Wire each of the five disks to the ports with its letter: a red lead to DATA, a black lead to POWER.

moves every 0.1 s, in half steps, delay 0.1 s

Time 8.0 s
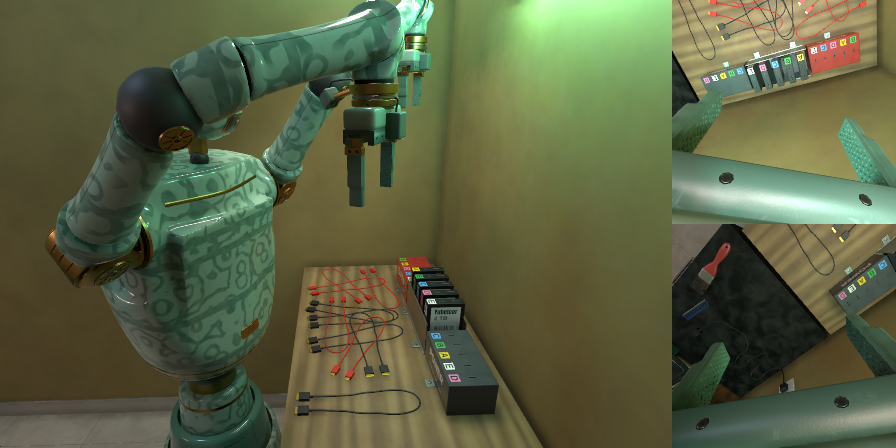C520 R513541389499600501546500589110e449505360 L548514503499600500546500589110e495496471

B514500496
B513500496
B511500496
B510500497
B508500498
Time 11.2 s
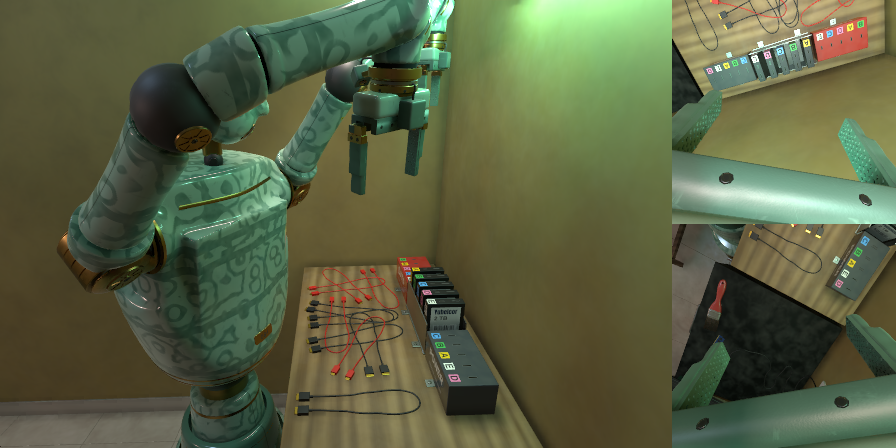C520 R517535387496599515577494564110e456504354 L557514496499600500548500588110e504496464

R489480515513536506500
R489480515513536506500
R489480515513536506500
R491478516513536506500
R491478516515536507500
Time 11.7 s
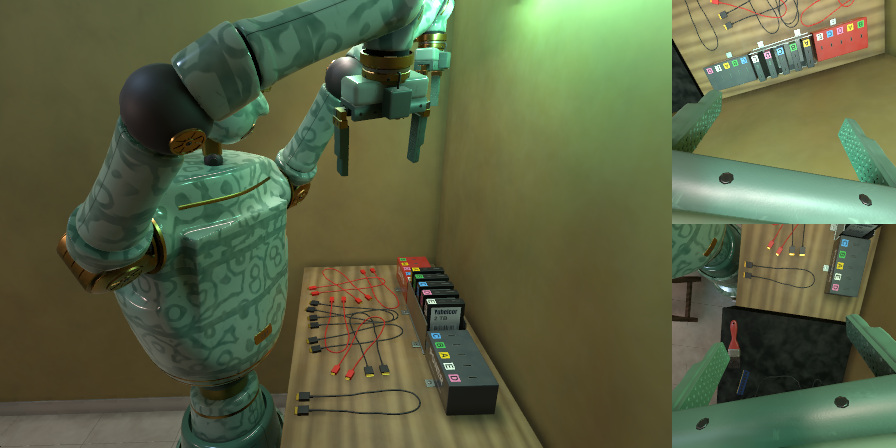C520 R515529391497596527594493534110e454504352 L557514496499600500548500588110e504496464

R491478516515536507500
R489478513513536506500
R489478513513536506500
R491478516513536506500
R491478516513536506500
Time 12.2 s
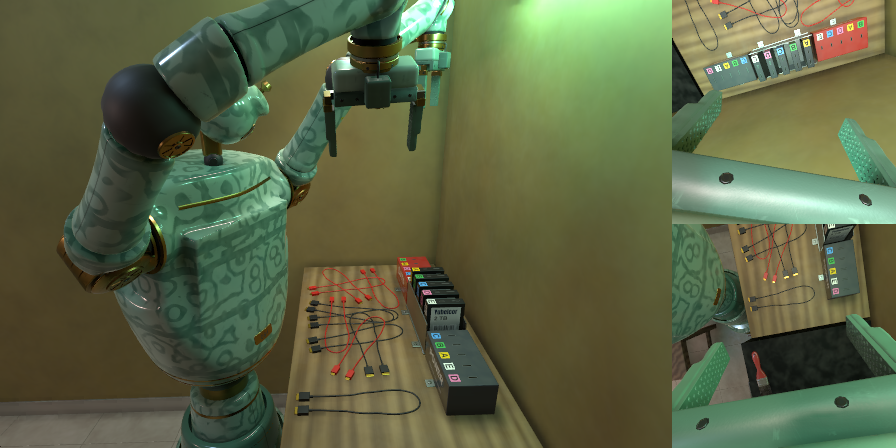C520 R513524395502592538600497501110e452505348 L557514496499600500548500588110e504496464

R491478514513536506500
R491478514513536506500
R491478514513536506500
R491478514515536507500
R491478514515536507500
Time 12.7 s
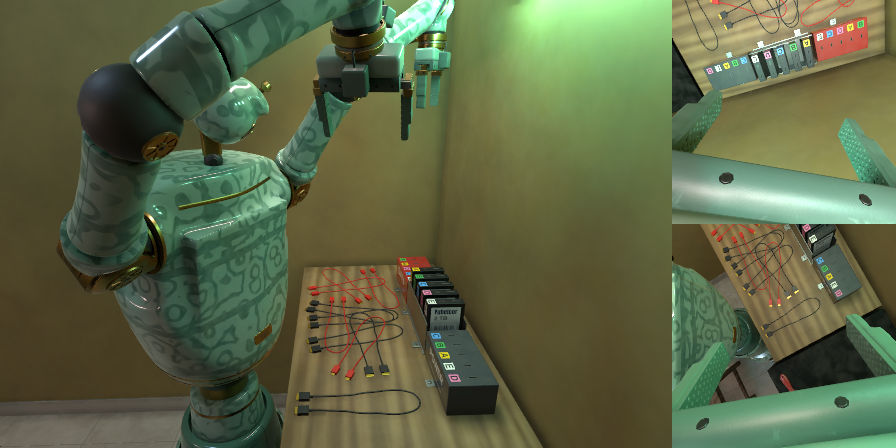C520 R511518399511588546595504469110e448505344 L557514496499600500548500588110e504496464

R492478512513538506500
R492478512513538506500
R493478515513536506500e477490493
R494478513513536506500e477490495
R492478512513536506500e478490495
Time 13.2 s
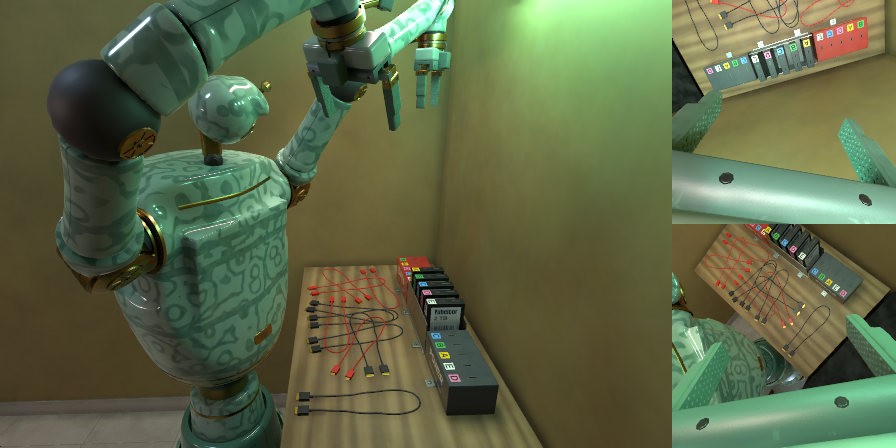C520 R509513402522583551579515440110e444503341 L557514496499600500548500588110e504496464

R492480512513536506500e478492495
R492478512513536506500
R492478512513536506500
R493482510511528504500
R496486507508520502500
